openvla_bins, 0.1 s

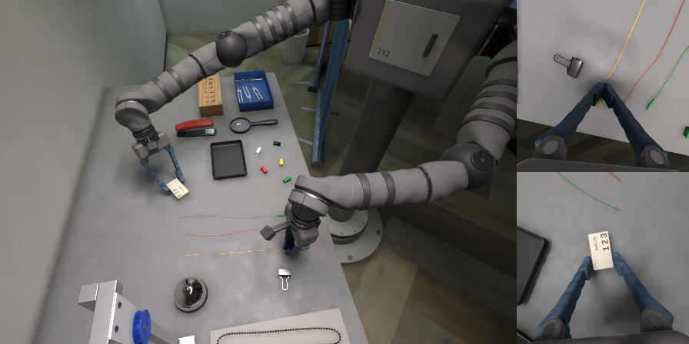R -275 34 910, 30 82 48, -75 52 -41, 38. L 87 209 779, -10 64 76, -29 -75 59, 0. Camera 756, 0 -62 -78

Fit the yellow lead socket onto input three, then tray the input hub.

128 128 128 128 128 128 0 128 128 129 128 128 128 0
